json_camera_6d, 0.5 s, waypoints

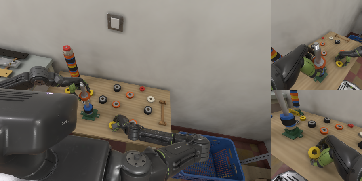R -140 218 890, -61 48 63, -1 -80 60, 30, tips 15 14 125, 15 74 125, 6 43 74, -10 40 66, -21 39 60. L -277 21 749, 31 76 57, -50 64 -57, 32, tips 15 -14 124, 15 -78 125, 6 -45 63, -10 -43 56, -22 -42 51. Base. Camera 868, 13 -60 -79
{"right": {"position": [-0.140, 0.218, 0.890], "rotation": [-0.795, -0.354, -0.493, -0.015, -0.801, 0.598], "gripper": 0.030, "thumb": [0.015, 0.014, 0.125], "index": [0.015, 0.074, 0.125], "middle": [0.006, 0.043, 0.074], "ring": [-0.010, 0.040, 0.066], "little": [-0.021, 0.039, 0.060]}, "left": {"position": [-0.277, 0.021, 0.749], "rotation": [0.804, 0.108, -0.585, -0.504, 0.645, -0.575], "gripper": 0.032, "thumb": [0.015, -0.014, 0.124], "index": [0.015, -0.078, 0.125], "middle": [0.006, -0.045, 0.063], "ring": [-0.010, -0.043, 0.056], "little": [-0.022, -0.042, 0.051]}, "base": [0.000, 0.000, 0.000]}

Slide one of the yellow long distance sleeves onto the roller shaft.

{"right": {"position": [-0.140, 0.218, 0.889], "rotation": [-0.795, -0.354, -0.493, -0.015, -0.801, 0.598], "gripper": 0.013, "thumb": [0.016, 0.032, 0.122], "index": [0.016, 0.059, 0.122], "middle": [0.006, 0.043, 0.069], "ring": [-0.010, 0.040, 0.061], "little": [-0.020, 0.039, 0.056]}, "left": {"position": [-0.290, 0.079, 0.828], "rotation": [0.756, 0.166, -0.633, -0.590, 0.592, -0.549], "gripper": 0.017, "thumb": [0.016, -0.030, 0.122], "index": [0.017, -0.063, 0.123], "middle": [0.006, -0.045, 0.063], "ring": [-0.011, -0.044, 0.055], "little": [-0.021, -0.041, 0.051]}, "base": [0.000, 0.000, 0.000]}
